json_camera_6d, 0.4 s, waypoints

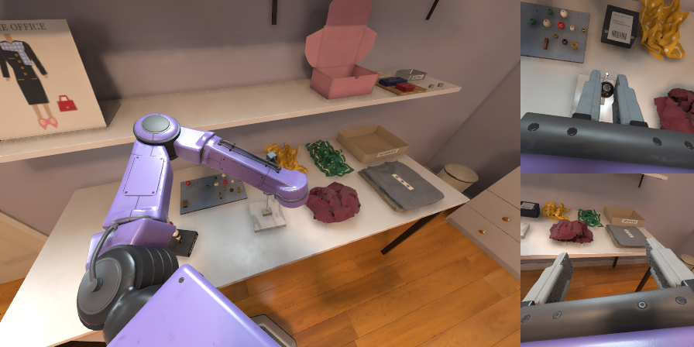R 530 355 189, 3 -62 79, 92 -28 -26, 94. L 38 29 630, -19 -4 98, 97 -17 18, 20. Head 34 45. Camera 1544, 0 -71 -71
{"right": {"position": [0.530, 0.355, 0.189], "rotation": [-0.382, -0.735, -0.560, 0.924, -0.284, -0.258], "gripper": 0.094}, "left": {"position": [0.038, 0.029, 0.630], "rotation": [-0.165, -0.984, -0.071, 0.969, -0.175, 0.175], "gripper": 0.020}, "head": [0.593, 0.785]}

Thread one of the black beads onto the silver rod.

{"right": {"position": [0.531, 0.355, 0.189], "rotation": [-0.382, -0.735, -0.561, 0.924, -0.284, -0.257], "gripper": 0.094}, "left": {"position": [0.032, 0.014, 0.652], "rotation": [-0.164, -0.984, -0.071, 0.969, -0.175, 0.176], "gripper": 0.000}, "head": [0.592, 0.785]}
